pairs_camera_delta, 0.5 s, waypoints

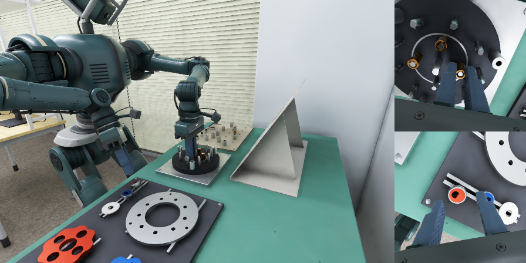R -194 105 602, 41 91 12, 22 3 -98, 42. L -20 76 699, 3 94 35, -46 32 -83, 12. Base. Camera 363, -3 -94 -35

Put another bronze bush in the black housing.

L: position x=+0 y=+3 z=+1 grip=+15 | base forward=+0 left=+0 turn_left=+0.0
